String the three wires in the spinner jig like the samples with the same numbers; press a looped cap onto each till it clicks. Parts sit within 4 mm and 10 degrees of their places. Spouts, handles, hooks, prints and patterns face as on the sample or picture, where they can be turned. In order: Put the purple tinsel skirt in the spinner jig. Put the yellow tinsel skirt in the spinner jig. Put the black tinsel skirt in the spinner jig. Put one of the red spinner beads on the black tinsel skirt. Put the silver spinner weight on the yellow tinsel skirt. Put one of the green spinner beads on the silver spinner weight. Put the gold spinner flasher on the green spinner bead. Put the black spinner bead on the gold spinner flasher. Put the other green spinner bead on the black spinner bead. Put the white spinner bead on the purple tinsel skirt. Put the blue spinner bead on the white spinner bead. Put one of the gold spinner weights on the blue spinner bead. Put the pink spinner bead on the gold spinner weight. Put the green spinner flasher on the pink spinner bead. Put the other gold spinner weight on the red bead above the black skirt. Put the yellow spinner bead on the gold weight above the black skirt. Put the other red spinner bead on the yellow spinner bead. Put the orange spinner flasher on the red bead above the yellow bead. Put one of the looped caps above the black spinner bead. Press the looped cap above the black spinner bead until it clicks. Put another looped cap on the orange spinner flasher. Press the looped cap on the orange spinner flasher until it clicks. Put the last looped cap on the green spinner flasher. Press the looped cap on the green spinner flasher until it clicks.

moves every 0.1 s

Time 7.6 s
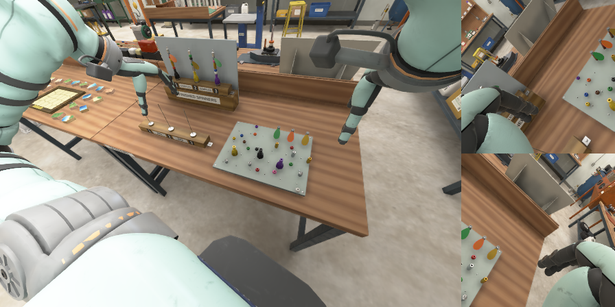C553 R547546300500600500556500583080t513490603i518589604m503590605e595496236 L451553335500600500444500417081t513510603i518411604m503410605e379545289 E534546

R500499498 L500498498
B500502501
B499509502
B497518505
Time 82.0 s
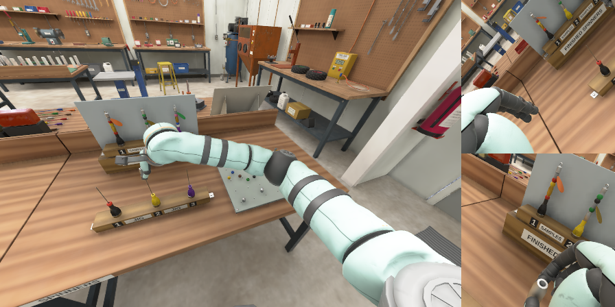C539 R437591330465592481453500588004t515527590i515548592m506538553e537568320 L386558248501600500534500406081t513510603i518411604m503410605e381550163 E480532

R501508500t500505499i501493496
R502506499
R502506499
R501511499
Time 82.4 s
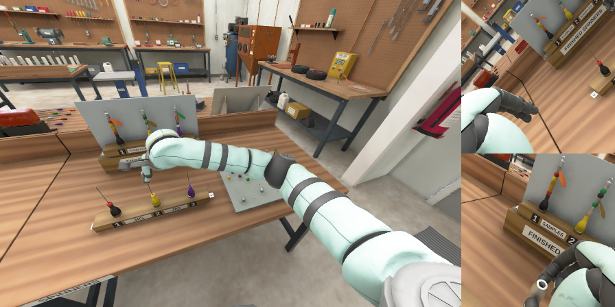C539 R437595330465592481453500588004t515526591i515548592m506538553e538571319 L386558248501600500534500406081t513510603i518411604m503410605e381550163 E480532

R501518499
R502525499
R502530499
R502530499
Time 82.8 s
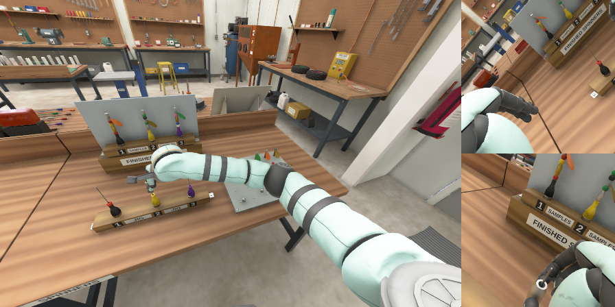C540 R437608330465592481453500588004t515526591i515548592m506538553e538577317 L386558248501600500534500406081t513510603i518411604m503410605e381550163 E480532

R502527499
R501520499
R501512499
R502504499
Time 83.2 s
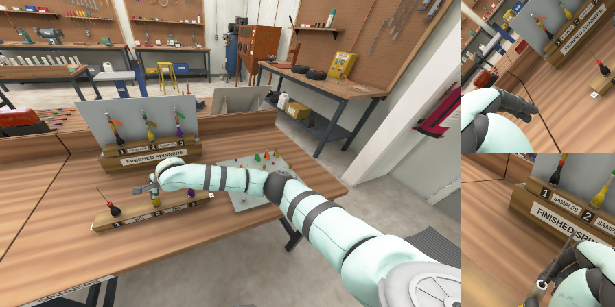C540 R437616330465592481453500588004t515527591i515548592m506538553e539583315 L386558248501600500534500406081t513510603i518411604m503410605e381550163 E480532

R502500499
hold
hold
R502498499t501503499i501497498
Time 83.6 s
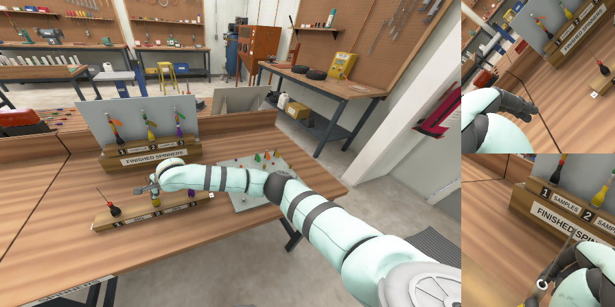C539 R437616330465592481453500588004t515527591i515548592m506538553e539583315 L386558248501600500534500406081t513510603i518411604m503410605e381550163 E480532

R501497499t500500501i500499500
R501497499t500499500i500501500
R502496500t500498500i500502500
R504492501t500497499i500502499
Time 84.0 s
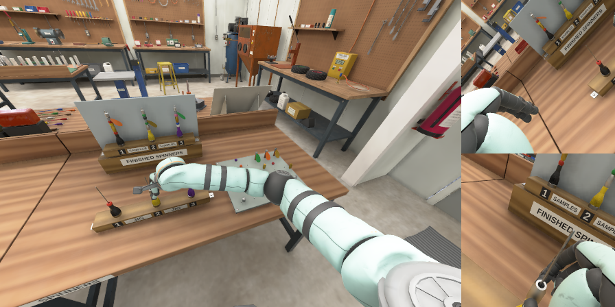C539 R438615330465592481453500588006t515525591i515550592m506538553e539583315 L386558248501600500534500406081t513510603i518411604m503410605e381550163 E480532

R505487502t500497500i500503500
R508477503t499494501i499508500m500499503
R512467505t499497500m500499506e508480509
R517459507m500499506
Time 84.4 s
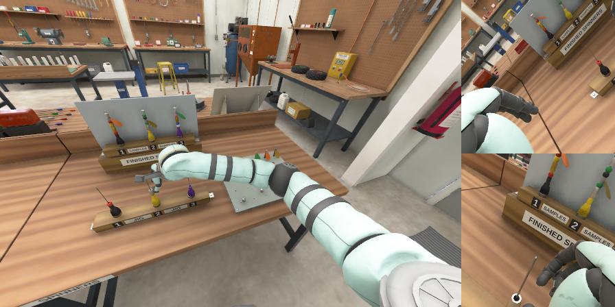C539 R442604332465592482453500588014t514520591i514557592m506537557e542578318 L386558248501600500534500406081t513510603i518411604m503410605e381550163 E480532

R523455510m499500505
R532463513500501500500m499500504
R541474516
R546488518499501500500
